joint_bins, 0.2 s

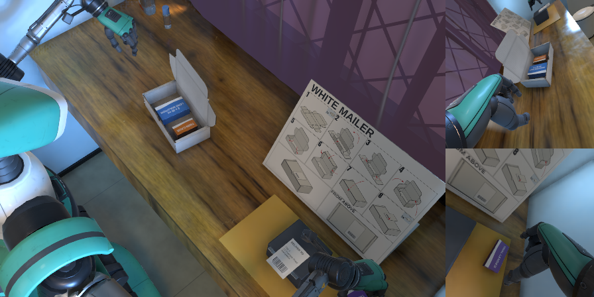R joints 84 77 -85 87 55 -50 30, 569 -527 93, -4 -25 -97, 98 -18 1, 63, tips 15 -8 124, 15 97 126, 6 43 74, -10 40 66, -21 39 60. L joints 34 54 2 78 92 -92 -64, 509 422 139, 6 -12 -99, -48 87 -13, 25, tips 15 -20 124, 15 -74 125, 6 -44 74, -10 -40 66, -22 -39 59. Torso joints 209. Base. Camera 120 -595 1185, 33 44 -84, 80 -60 0

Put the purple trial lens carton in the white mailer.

117 123 124 121 120 141 138 168 128 128 128 128 128 128 128 128 128 128 128 128 128 128 128 128 128 128 128 128 128 128 66 128 128 128 128 128 128 128 128 128 128 128 128 128 128 128 128 128 128 128
